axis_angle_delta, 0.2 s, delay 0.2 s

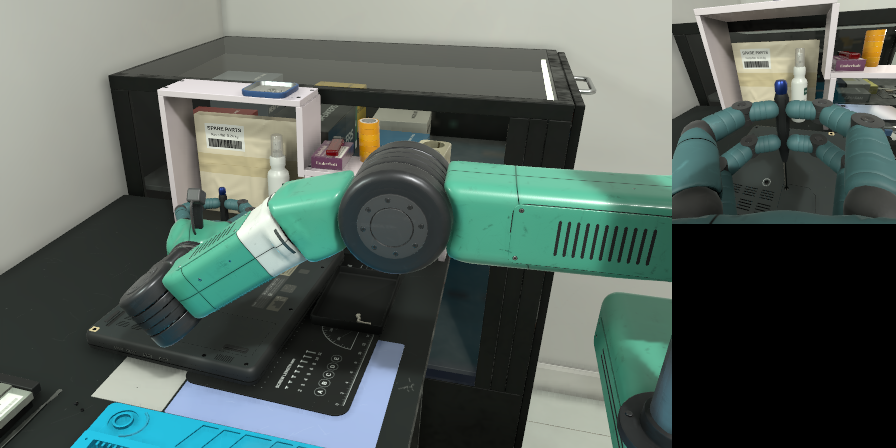R 290 693 906, 99 16 0, 16 -99 -1, 5, tips 19 -11 130, 18 10 130, -18 10 130, -18 -11 130. Camera -444 314 1280, 87 24 -44, 27 -96 0

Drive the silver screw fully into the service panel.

position: 0.0 -0.1 -0.2; rotation: -0.24 -0.05 -0.97 2.1; gripper: 0.0; thumb: 0.0 1.1 -0.7; index: 0.0 -1.8 -1.3; middle: 0.0 -1.9 -1.3; ring: 0.0 2.1 -1.5
